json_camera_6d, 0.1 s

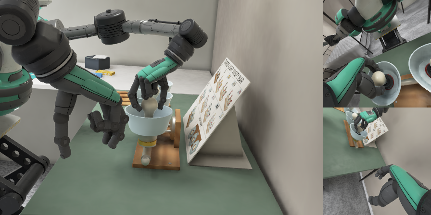R -114 56 548, -5 95 29, 75 -15 64, 62, tips 14 8 124, 23 85 125, 6 85 126, -10 40 66, -22 39 60. L -35 -6 943, -6 95 30, 96 -3 28, 45, tips 16 -15 124, 25 -75 126, 6 -74 125, -10 -43 57, -22 -42 52. Base. Camera 457, 6 -95 -30
{"right": {"position": [-0.114, 0.056, 0.548], "rotation": [-0.658, -0.254, 0.709, 0.751, -0.154, 0.642], "gripper": 0.062, "thumb": [0.014, 0.008, 0.124], "index": [0.023, 0.085, 0.125], "middle": [0.006, 0.085, 0.126], "ring": [-0.010, 0.040, 0.066], "little": [-0.022, 0.039, 0.060]}, "left": {"position": [-0.035, -0.006, 0.943], "rotation": [-0.273, -0.308, 0.911, 0.960, -0.027, 0.279], "gripper": 0.045, "thumb": [0.016, -0.015, 0.124], "index": [0.025, -0.075, 0.126], "middle": [0.006, -0.074, 0.125], "ring": [-0.010, -0.043, 0.057], "little": [-0.022, -0.042, 0.052]}, "base": [0.000, 0.000, 0.000]}

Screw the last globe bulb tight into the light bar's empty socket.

{"right": {"position": [-0.114, 0.055, 0.548], "rotation": [-0.658, -0.253, 0.710, 0.752, -0.153, 0.642], "gripper": 0.062, "thumb": [0.015, 0.008, 0.124], "index": [0.023, 0.085, 0.125], "middle": [0.006, 0.085, 0.126], "ring": [-0.010, 0.041, 0.065], "little": [-0.021, 0.039, 0.060]}, "left": {"position": [-0.035, -0.008, 0.944], "rotation": [-0.679, -0.264, 0.685, 0.732, -0.163, 0.662], "gripper": 0.049, "thumb": [0.016, -0.014, 0.124], "index": [0.024, -0.077, 0.126], "middle": [0.006, -0.077, 0.125], "ring": [-0.010, -0.041, 0.062], "little": [-0.021, -0.040, 0.056]}, "base": [0.000, 0.000, 0.000]}
